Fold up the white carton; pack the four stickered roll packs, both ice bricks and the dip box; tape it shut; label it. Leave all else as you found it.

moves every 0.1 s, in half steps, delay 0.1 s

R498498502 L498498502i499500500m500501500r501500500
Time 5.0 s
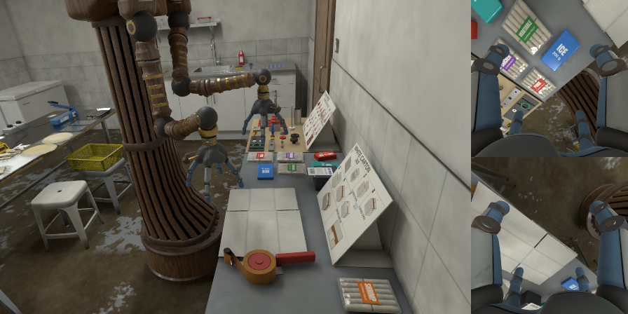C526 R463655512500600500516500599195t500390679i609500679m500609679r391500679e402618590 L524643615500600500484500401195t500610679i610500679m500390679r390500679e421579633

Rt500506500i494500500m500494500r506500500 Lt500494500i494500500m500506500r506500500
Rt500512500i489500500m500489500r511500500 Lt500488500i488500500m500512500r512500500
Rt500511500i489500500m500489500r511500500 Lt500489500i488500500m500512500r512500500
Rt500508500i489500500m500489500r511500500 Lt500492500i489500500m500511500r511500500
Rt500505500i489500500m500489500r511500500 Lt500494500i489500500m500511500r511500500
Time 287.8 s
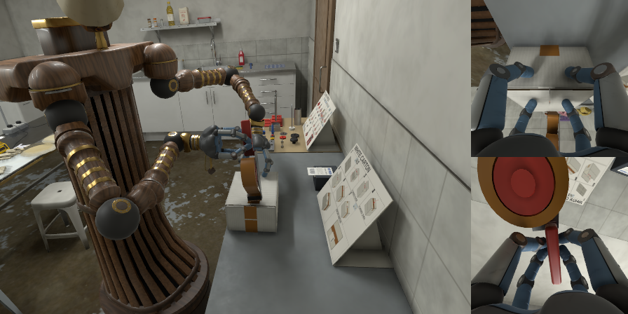C526 R500607499599500486513450586017t500485675i530502677m515521673r490497672e410615408 L507666547492585448579537549091t500555679i555500679m500445679r445500679e480579679

Rt499522485i460488474r529512476
R499502506494502503500t499522485i460487474 Li500500501m507501501
R502512518487504510500t499521485
R503518523486504512500t499521485 Lr506504500
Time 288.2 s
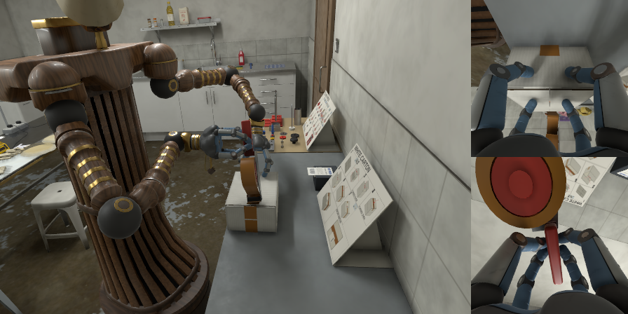C526 R501608500599502485514453587017t500485675i530502677m516521673r491497672e411615409 L507666547492585448579537549090t500555679i555500679m500445679r445500679e481579679

R502518516497504506500t499521485i460487474 Li499500500
R499514504512502498500t499521485 Lr506505500
R496508497523502495500t499521485i460486474
R495506495529502496500t499520486i460488474m488472483
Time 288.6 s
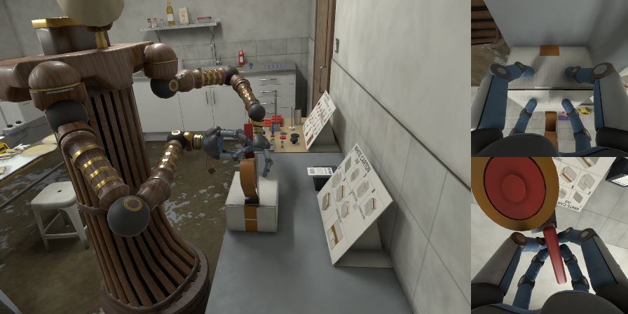C526 R501611503598505483518451585016t500486675i531500677m520521673r492499672e415618413 L507666547492585448579537549090t500555679i555500679m500445679r445500679e481579679

R498506498531502494500i459500474m479470480r525500480
R498504500527500493500e479532505 Li500499499
Lr506505499
R498502502506500499500
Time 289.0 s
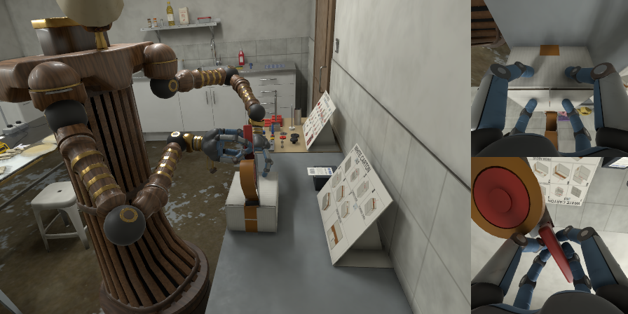C526 R501612502598505483517435574013t500487674i532497677m526520671r494502670e410627415 L507666547492585448579537549090t500555679i555500679m500445679r445500679e481579679

hold
Li499499500
R497500506508500499500 Lr505504499
R498500512514500500500
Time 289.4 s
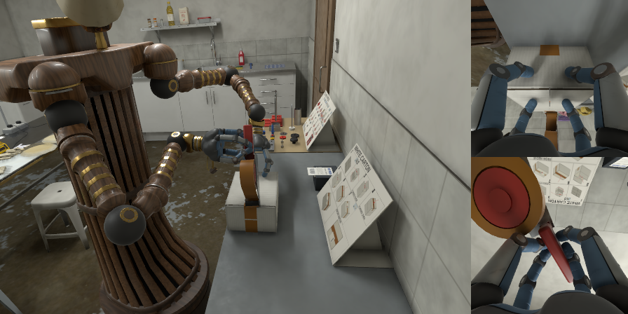C526 R501612502598505482517436575013t500487674i532497677m526520671r494502670e410626415 L507666547492585448579537549090t500555679i555500679m500445679r445500679e481579679

R499500520516500500500
R500504528516500500500
R504506535514502500500 Li499499500m506500501
R504508543e528522546
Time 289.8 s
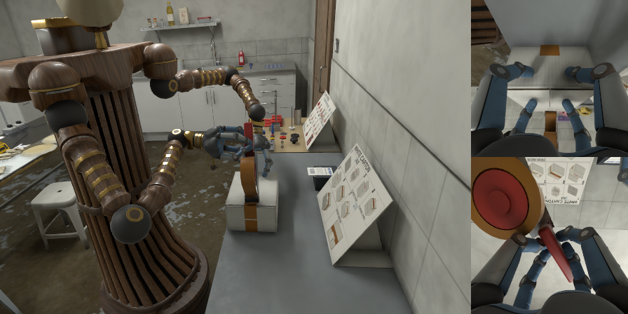C526 R502612507598506482517432571013t500487674i532498677m526520671r495502670e412629419 L507666547492585448579537549090t500555679i555500679m500445679r445500679e481579679

R505508553510500501500e532518551 Lr506504499
R505506555e531518553 Li499499500
R505506555e529518554
R507508553508500499500e527516554
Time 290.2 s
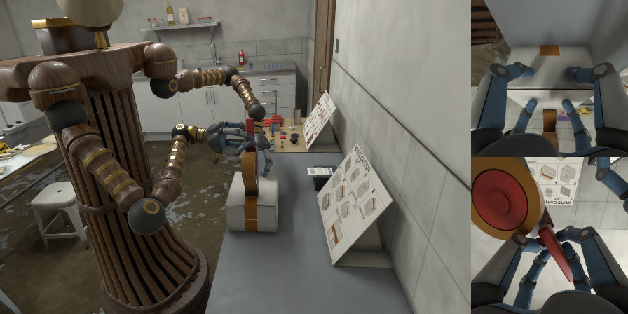C526 R503612518598508482519431570013t500488674i532497677m526520671r495502670e420631430 L507666547492585448579537549090t500555679i555500679m500445679r445500679e481579679

R504508543e519514543
R501506522e505512523
Re495512507
Lm507500500
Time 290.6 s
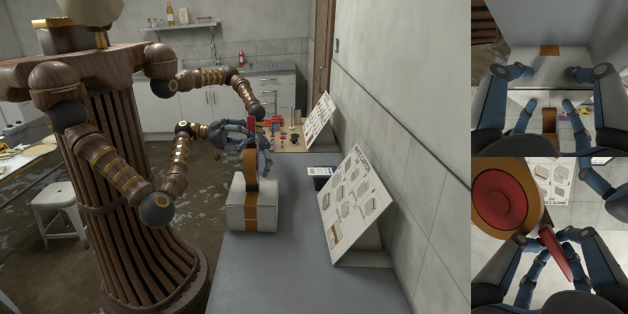C526 R505612525598508481519431570013t500488674i532497677m526520671r495502670e426632438 L507666547492585448579537549090t500555679i555500679m500445679r445500679e481579679

hold
L498506502t500505500i505499500m507494500r501505499
L497494506t500511500i512499500m507487500r493505499
L509484507508500501500t500515500i517500500m506480500r485505499
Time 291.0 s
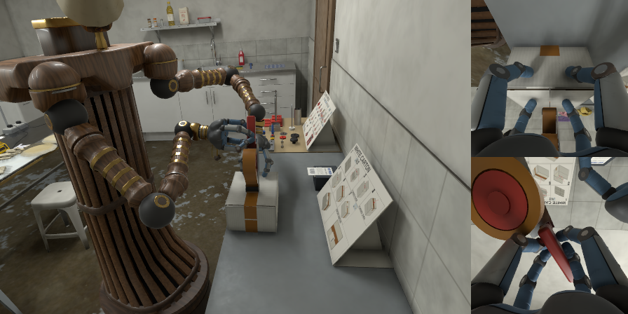C526 R505612525598508482519431570013t500488674i532498677m526520671r495502670e426632438 L507666547492585448579537549096t500558679i557499679m503442679r444501678e481579679

L532476504507500507500t500517500i518501500m499479500r478501500
R496506501 L551480495508500513500t500517500i517501500m495483500r479497501e541480463
L565496482510502517500t500517500i517501500m494485500r481496501e558494443
L572510475510502519500t500513500i513500500m496489500r486497500e564512430
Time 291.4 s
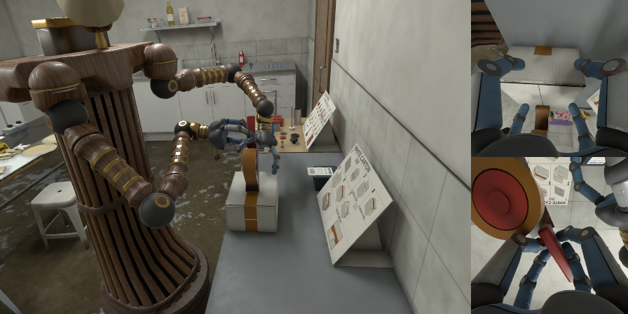C526 R504612525598508482519431570013t500488674i532498677m526520671r495502670e426632438 L515663548486587453576540551141t500579679i579500679m503419679r421503679e485575675

R498508500 L572516473510500519500e560522427
R500508518 L570516475510500519500e556524425
R505506553 L570514473510502519500e555520418
R510506578 L560518474508502515500i501500500e549522420
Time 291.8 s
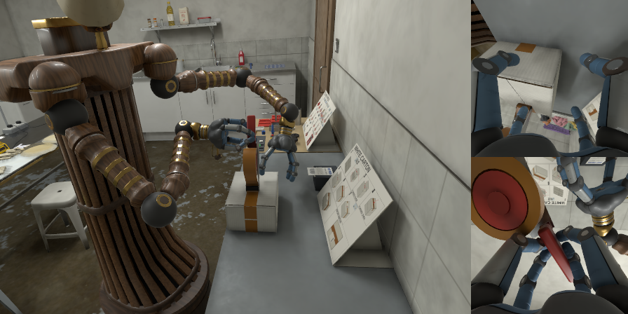C526 R505612528598508482519431570013t500488674i532498677m526520671r495502670e427632440 L532667542471587459569548553159t500589679i589500679m500410679r410501679e498579660

R511506588 L536524474505500509500e532520442
R509506588e523518584 L511530477e519522460
R505504585e507534586 L501532480502498500500e512522473
R506504579e504528579 L496526485e507518481
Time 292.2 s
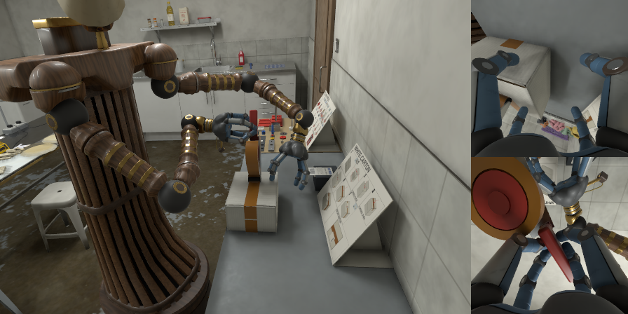C526 R508612547598509481519431570013t500488674i532498677m526520671r495502670e435633458 L539673537464585462566552554160t500589679i589500679m500410679r410501679e506583647

R507506571e510510566 L497512494500500498500
R506504559504498499500e510502550 Lm499502500
R503502541498496500500e504506535
R502500531492496499500e499510526 Lm499503501
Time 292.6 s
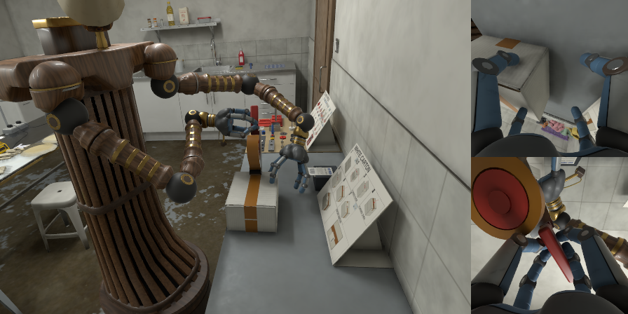C526 R510611561598509482519432571013t500488674i532498677m526520671r494502670e438635473 L539675536463585462566553554162t500589679i589500679m500408678r410501679e507586645

R502496529484496500500e501506524
R503500537476496501500 Lm499504502
R503510551467496502500e508494543
R505526567461498505500e504500561 Lm499504502
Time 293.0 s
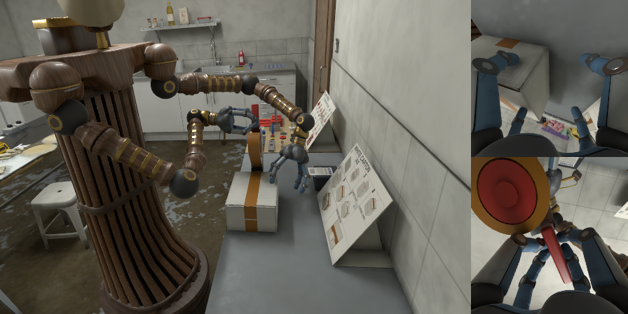C526 R511612569598507483519446582014t500487674i532500677m522521672r493500671e439634480 L539675536463585462566553554162t500589679i590500679m501408678r410501679e507586645

R509546582455498506500 Lm498505501
R511564588449498507500 Lm498505501
R511576588444500509500
R509582582442500511500 Lm499505501
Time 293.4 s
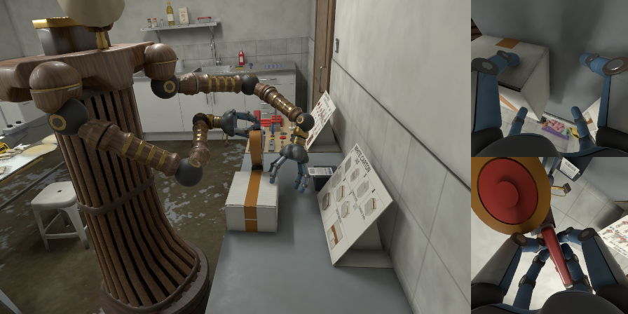C526 R514623587598506480520481596015t500487674i531500677m522521672r493501671e442631495 L539675536463585461565553554161t500589679i590500679m500409678r410501679e507586645

R508586574442498511500e500478579
R506584561448498509500e495484570 Lm498506502
R504576545457498508500e490494557
R500558528467498508500
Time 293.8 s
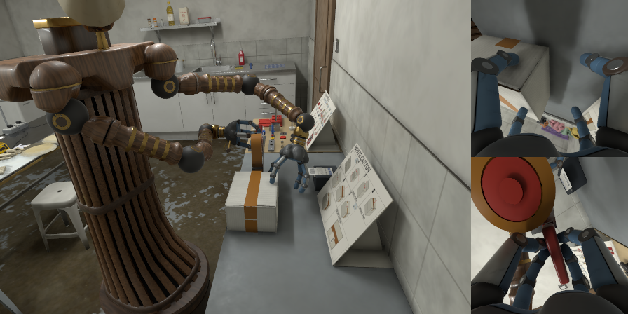C526 R516642603597503478521524595016t500486675i531503677m518521673r492498672e441627513 L539675536463585461566553554161t500589679i590500679m500409679r410501679e507586645

R498524512t500521485i462493476m489471480r527506478 Lm498507501
Ri467483479m497470480r528512478
R498492498i469480480m499470479r529515477 Lm498507501
Ri469479479r529516477
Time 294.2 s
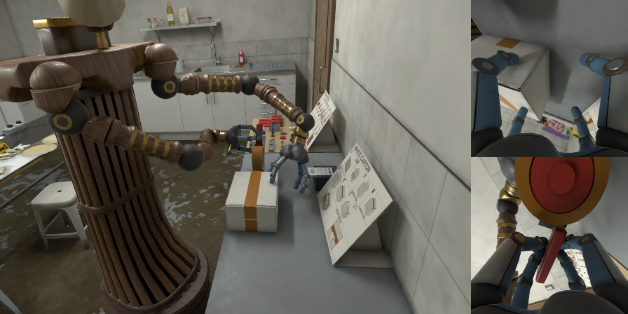C526 R517648605598503478520534592018t500483676i523513674m507521674r490491672e440627518 L539674536463585461566553554160t500589679i590500679m500410679r410501679e507586645

R498496500496500501500t500523484i468478479m498469479r530517477
R497494496498500500500i467478478r530517476 Lm498507502
R491468461518498498500i467477478r530518476
R484436421541496497500i466477477m497470479r530519476 L496506497
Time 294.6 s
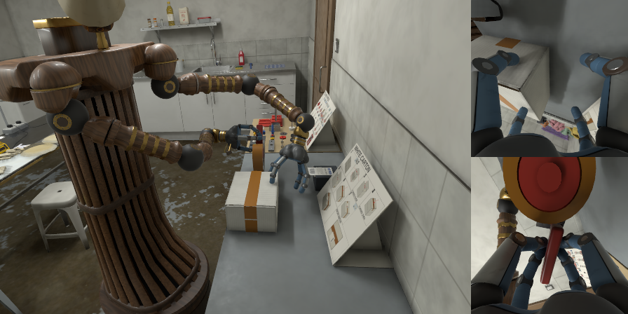C526 R516646604598503479519532593017t500484675i525510675m510520673r490492672e440627518 L539674536463584461566553554161t500590679i590500679m500409679r410501679e507586645

R484416403551498495500i467476477r530520475
R486412407554500491500i466476477r530520475e500514405 L496508497
R486408420552502491500t499523484m495471479r530520474e498510423 Lm498508501
R487410428545502492500i465477476r530520474e494508437 Lm497509501
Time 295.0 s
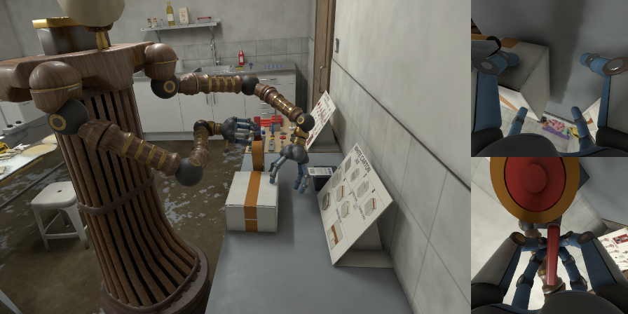C526 R513629585598508483517492598016t500484675i526507676m514520673r490494672e442631495 L539675536463584461565554553161t500590679i590500679m501409679r410501679e507586645

R489408430537502493500t499523485i465477476m494471480r530520474e497504445
R489406428531504492500t499522485i464476476r530520474e499498449
R485416417523504493500e496498441 Lm498510502
R482432405515502496500e490500426
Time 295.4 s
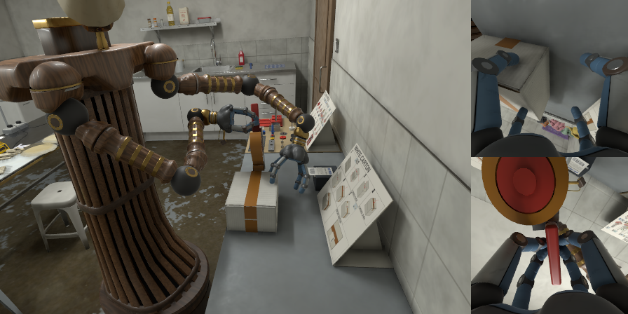C526 R511609569598508485517463591015t500485675i528505677m517520672r491496672e441633482 L539675536463584461565554553161t500590679i590500679m500409678r410501679e506587645

R482458391510502497500e475512410
R481478381511502495500t499521485i463477475r529520474e457524400 Lm498511502
R480494378513502496500e443530396
R479500380512502498500e433530396
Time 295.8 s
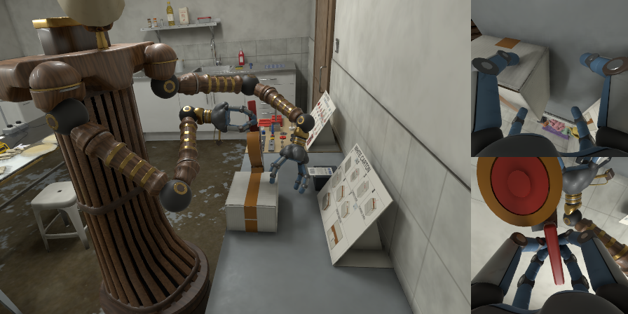C526 R507601544599508486516454587014t500485675i529504677m519519672r492497672e435636462 L539675536463584461565554553161t500589679i590500679m500409678r410501679e506587645

R481502385512502498500e426528402 Lm498512503
R480502388512502498500e419524407
R480502392510502497500t499520486m487472482e417520412
R482500395510500497500e426490402
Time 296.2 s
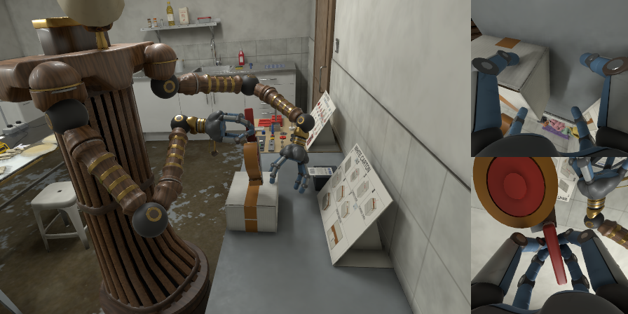C526 R504602519599508486516444581013t500486675i529503677m521519672r492498671e418642440 L539675536462584461565554553161t500589679i590500679m500409679r410501679e506587645

R484500395510500499500e443442378 Lm498512502
R482502393510502499500e444416372
R482502393510502499500t499520486i461478474m485472481r528519474e419442393
R482504393512500500500e390476417 Lm498513502
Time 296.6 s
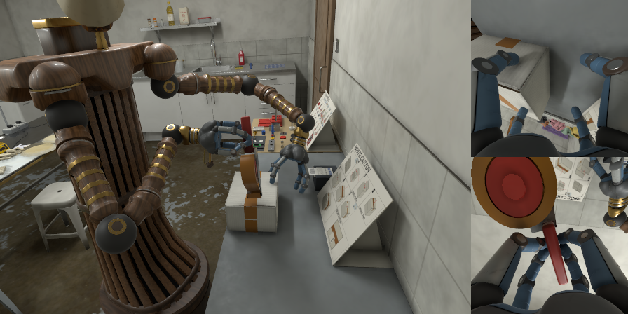C526 R500603495599507487515437576013t500486675i530503677m521519672r492498671e402633414 L539675536462584461565554553161t500589679i590500679m500409679r410501679e506587645

R482504395514500500500e380488434
R480510392516500498500e378466434
R480524388525500495500e379424422
R481536385531500494500t500521485i460497474m479472481r526502479e379396420 Lm498513502
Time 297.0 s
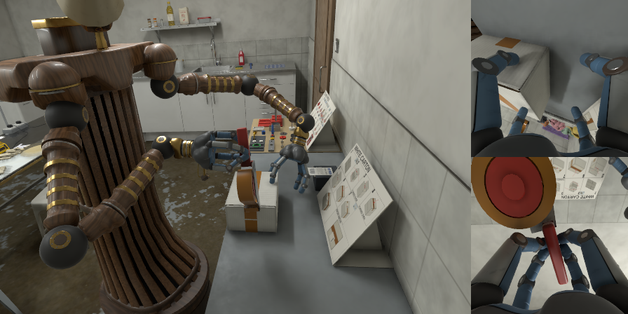C526 R497606471599507487514427567013t500486675i530502677m521519672r492498671e376628398 L539675536462584461565554553160t500589679i590500679m500410679r410501679e506587645

R481544387535500496500e376428449
R480548388539500497500e366486489
R480550388539500495500i462494476m483472481r527505479e365524517
R482556395539500495500i464491477m487472480r528507478e378544535
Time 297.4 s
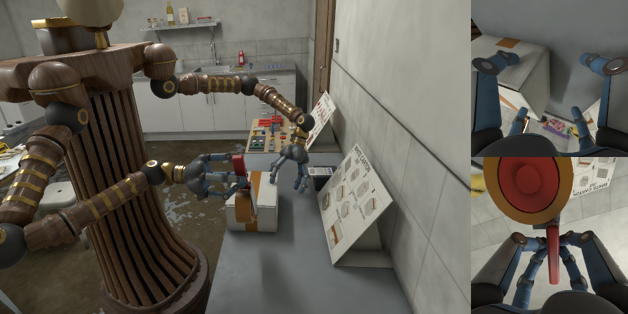C526 R493616446599506489511410543015t500484675i527506676m516519673r491495672e347616387 L539675536462584461565554553160t500590679i590500679m500410679r410501679e506587645

R483572413541500495500e402564552
R487586434539500493500e425580567 Li500499499m498513502
R491592448537500493500i464491477m487472480r528508477e443588577
R493596459537500495500e459588583
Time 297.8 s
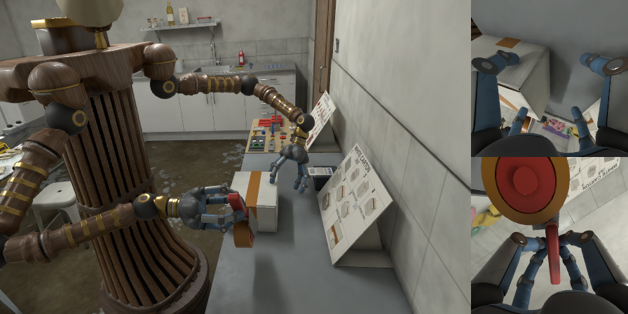C526 R490634428599505491506401514014t500485675i527506676m516519673r491495672e323630398 L538675536462584461565554553160t500590679i590500679m500410679r410501679e506587645

R493598461537500495500t499523484i464490477m488472480r528509477e468582587
R492582467533500496500e480564572
R494542483e493530535 Li500500501
Re503504504 Lm498514502
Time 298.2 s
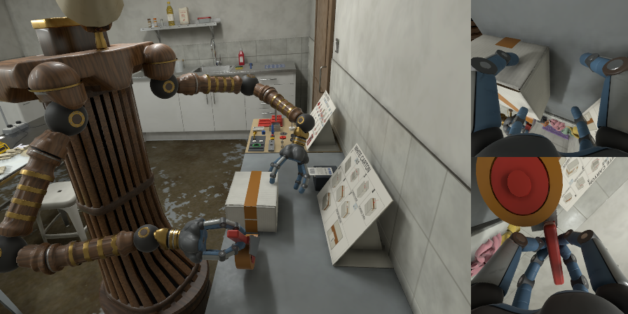C526 R489653420600504492503401489014t500485675i528504677m519519672r492496672e315648417 L538675536462584461565554553160t500590679i590500678m500410679r410501679e506587645

Rt499522485i463490477m486472481e505496495
R500496502502502500500e505498495
R498496500504502499500e505498495
Rt499522484i463489476r527509478e503500496
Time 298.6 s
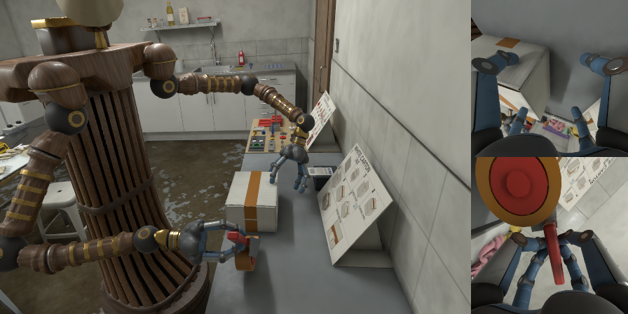C526 R489653421600504491503401489014t500485675i528504677m519518672r492496672e315648418 L538675536462584461565554553160t500590679i590500679m500410679r410501679e506587645

hold
R500502502506498499500
R499514506516498500500t499522484i463489476m486473481 Li499500500
R499524510524500499500t499522484
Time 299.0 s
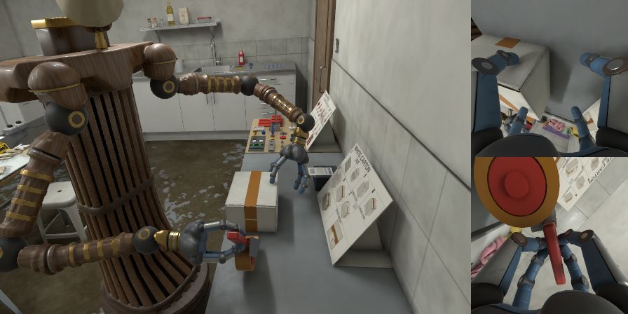C526 R489654421600504492503401485013t500485675i529504677m520518672r492497672e315648418 L538675536462584461565554553160t500590679i590500679m500410679r410501679e506587645

R500526512529500498500t499522485i462488476r527509478
R500526512529498498500t499522485
R498528512526498499500t499522485
R498526512526498499500t499522485
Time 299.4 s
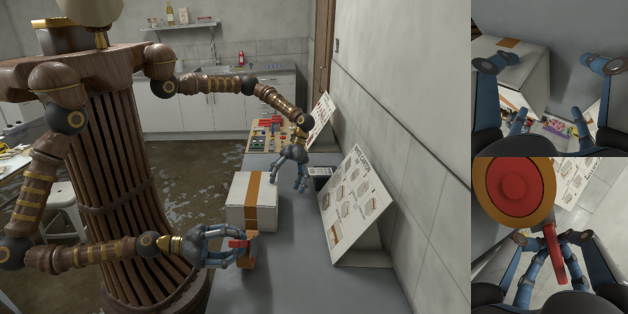C526 R489660423600505494502406466013t500486675i529503677m521518672r492498671e315653424 L538675536462584461565554553160t500590679i590500679m500410679r410501679e506587645

R500526512528498500500t500521485i461497474m479472481r526502479
R500522514524498499500
R500510518518500498500
R502502518514500498500
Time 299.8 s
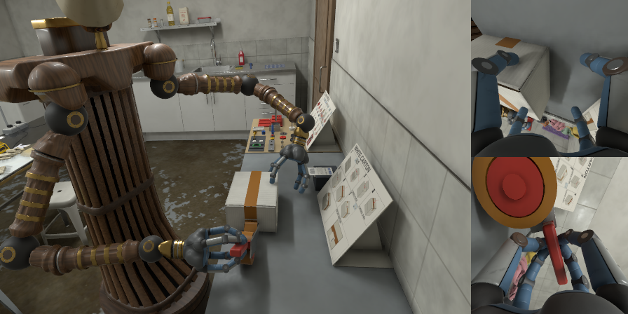C526 R489666426600505496502414449013t500486675i529504677m521519672r492497671e315656428 L538675536462584461565554553160t500590679i590500679m500410679r410501679e506587645

R502498514518500498500
R499498508522502499500
R499496508526502499500
R501496508529500498500 Li499500499m497514501
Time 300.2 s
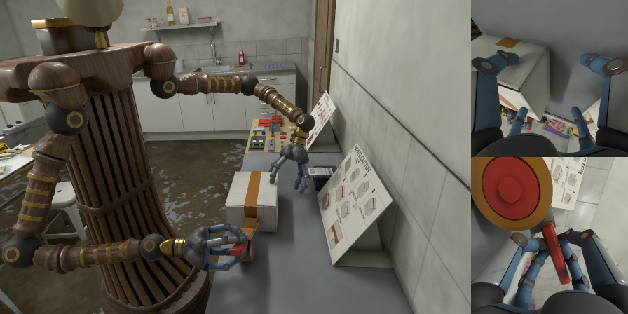C526 R490666428600505495501421439012t500486674i529503677m522519672r493499671e315658431 L538675536462584461565554553160t500590679i590500679m500410679r410501679e506587645

R501496510527500497500
R499496510522500499500
Lm497514502
Li498499501
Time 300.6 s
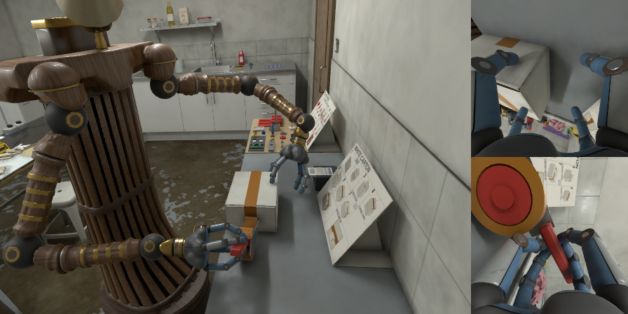C526 R489666428600506495501430428011t500488674i531503677m525519671r494501671e315659432 L538675536462584461565554553159t500590679i590500678m500411678r410501679e506587645

hold
hold
R503492510512500498500
R503488510517500496500
R500484512519500496500
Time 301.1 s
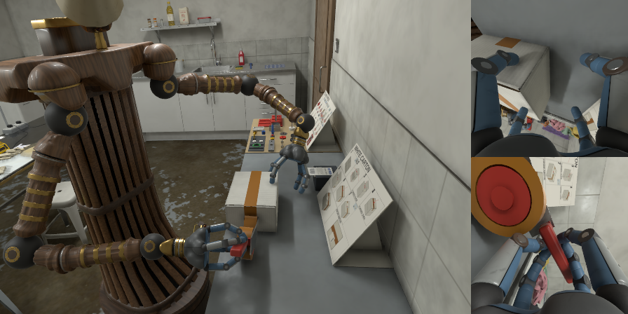C526 R490666428600506495500432427011t500488674i531502677m526519671r494501670e315659432 L538675536462584461565554553160t500590679i590500679m500410678r410501679e506587645

R500480512518500498500 Lm497514503
R500476514516498498500
R500474512514500498500
R500470512512500498500
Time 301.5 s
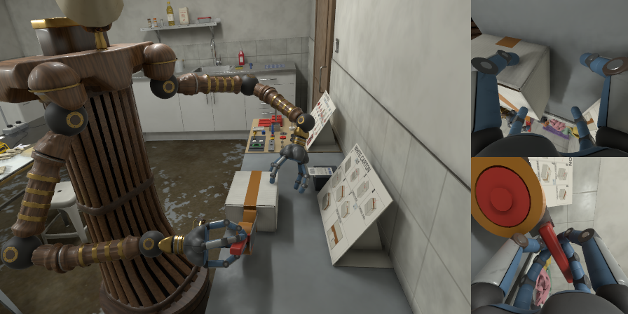C526 R489663428600506495500438422011t500488674i531502677m526519671r494501670e315658430 L539675536462584461565554553160t500590679i590501679m500411679r410501679e506587645

R502468514
R502458514494498499500 Li499498501m496513502
R502446512480500501500
R500444502474500501500
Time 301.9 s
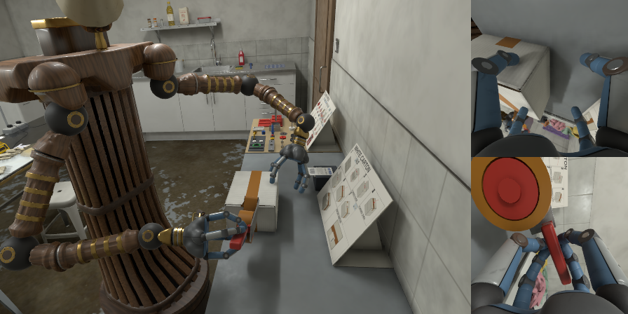C526 R490655430600506496501434425012t500487674i530504677m523519672r493499671e316656427 L539675536462584461565554553160t500590679i589500679m500410679r410501679e506587645

R497444504472498500500e510464451
R498444502469500502500e511458447
R499440508467500504500e517456446 Li499499500
R504418531447498505500 Lm497514501
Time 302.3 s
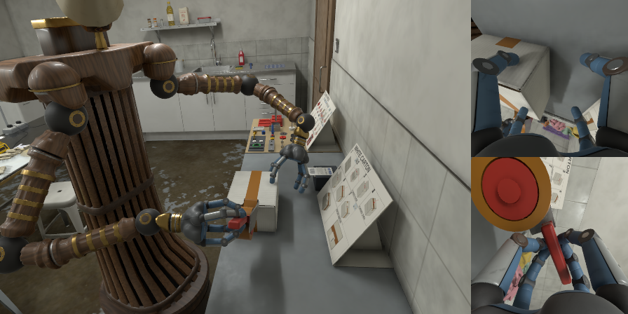C526 R490643431600507495503418443012t500487674i530504677m523519672r493499671e317648417 L539675536462584461566554553160t500590679i590500679m500410679r410501679e506587645

R509398556426496508500
R510396576422498510500 Li499499499
R513406588430500509500e612450444
R515420599436500508500e620512494 Lm497513502
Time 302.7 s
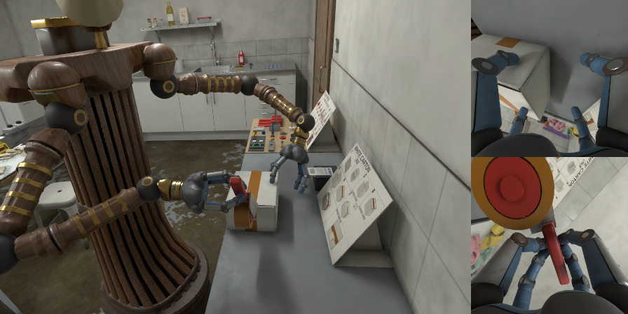C526 R492622444599510492510401495012t500486675i529504677m522519672r493498671e331629397 L538675536462584461566554553160t500590679i590500679m500410678r410501679e506587645

R515436603438500508500e626546525 Lm497513502
R508460574457500504500e593544530
R502484531i462494476m482472481r526504479e538526519
Re505510509 Li499499501
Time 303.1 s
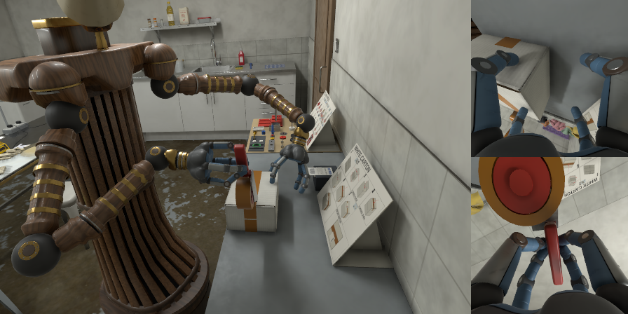C526 R495611462599512488515406532014t500485675i528505676m518518672r492496672e355633398 L539675536462584461565554553160t500590679i590500678m500410678r410501679e506587645

hold
R498500498500500500500
hold
R499500504498500500500i463493477m484473482r527506479
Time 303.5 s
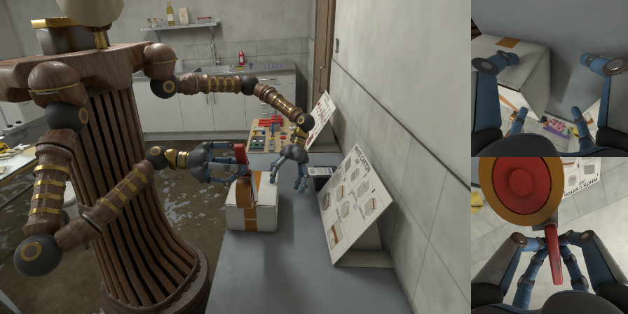C526 R495611461599511488515406532014t500485675i528505676m518518672r492496672e356634399 L539675536462584461566554553160t500590679i590500679m500410678r410501679e506587645

R500502514490498501500
R501504522482498502500
R501506520473498505500
R500506514469498504500 Lm497514503
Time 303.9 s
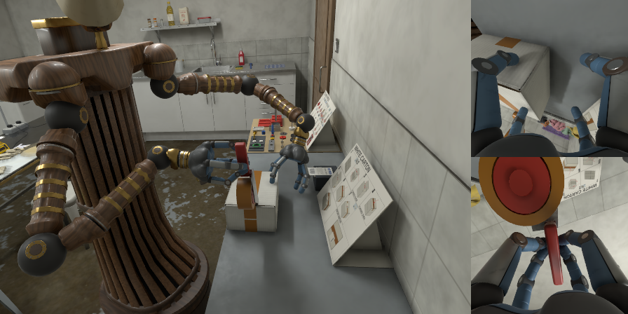C526 R495612465599511488515411542014t500485675i528506676m518519672r492496672e359633398 L539675536462584461565554553160t500590679i590500679m500410678r410501679e506587645

R498506512469496504500t499523484i464490477m487472481r528508477
R498506512467496506500
R499504510465496505500t500523484i465486477m491471480r529511476
R501502510463496505500i465484477
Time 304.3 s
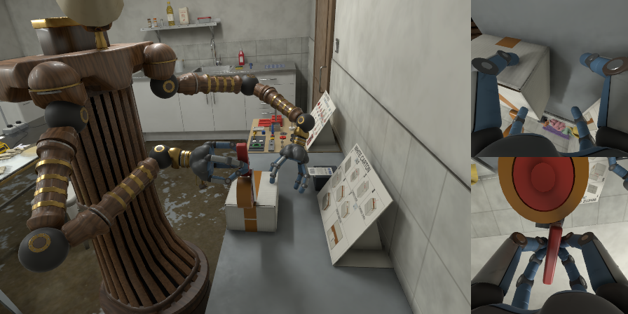C526 R496613468599511488517424563016t500484676i525510675m512520673r490493673e365626394 L539675536462584461565554553160t500590679i590500679m500410679r410501679e506587645

R500502512461496505500i466482477m495471479r529514476 Li498500500
R500504514461496507500i467480477m497471479r529516476e543446481 Lm497514502
R502506516463496507500i468477478m499470479r529518477e546446484
R502506516469496506500i469475479m501470479r529520477e541458491 Li499499500
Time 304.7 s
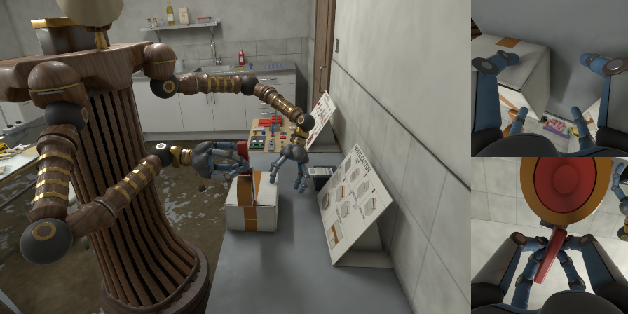C526 R496612471599511488516444581017t500484676i522514674m507520673r489490673e373617391 L539675536462584461565554553160t500590679i589500679m500410679r410501679e506587645

R499508510481498504500i471472479r529522476e525476495
Ri472470479m504470478r529524476e510488497 Lm498514501
Ri472469479m505470478r530526476
R498508498i472467479m506469478r529527476
R500508500i472465479m507469478r529528476
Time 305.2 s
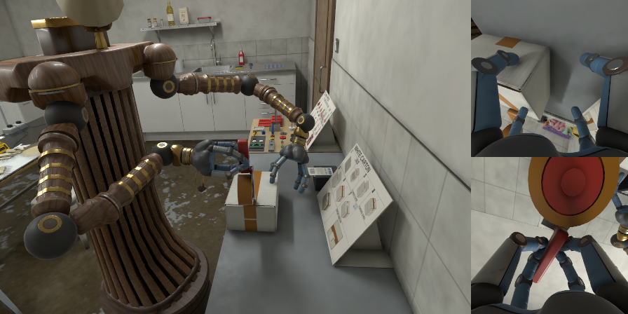C526 R496612472599510488516452586017t500484676i520515674m505520673r489490673e378612390 L538675536462584461565554553160t500590679i590500679m500410679r410501679e506587645

R501510508494500499500
R500510518492502497500m508469478
R502510529492502497500
R505510541494500497500
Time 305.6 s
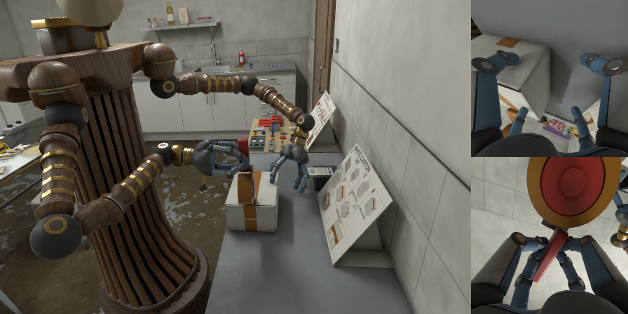C526 R497612475599508487515452586016t500484676i520515674m506520673r488490673e380614391 L538675536462584461565554553159t500590679i590500679m500411679r410501679e506587645

R507512553494500497500m509469477
R510512566r529528476e571528546
R512510578494502501500m510469477r528528477e587526556
R513508584m510468477r529528477
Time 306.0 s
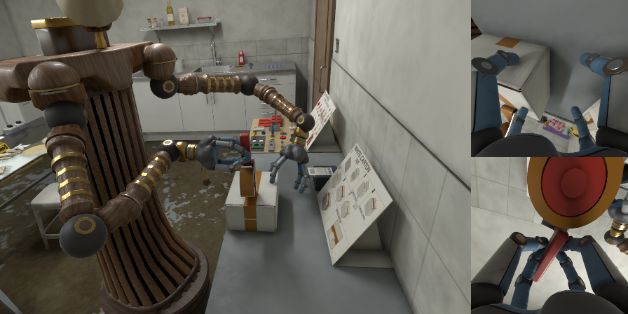C526 R499612488599506487514451586016t500484676i520515674m506520673r488490673e391621399 L538675536462584461565554553160t500590679i590500679m500410678r410501679e506587645

R513510588
R513510588i471466479 Lm497513502
R511510588e575518572
R511510588t500524483e573510574
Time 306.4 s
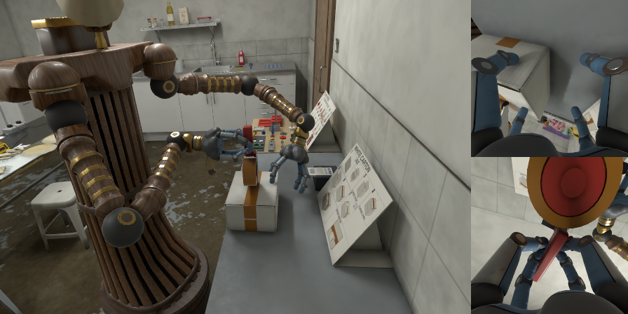C526 R502612507599506486515451586016t500484676i520515674m506520673r488490673e408628415 L538675536462584461565554553160t500590679i590500679m500410678r410501679e506587645

R513510588e567510577
R510510578e555508570 Lm498514503
R504510543e529502538
R500510512m510468476e509498507 Li499499500
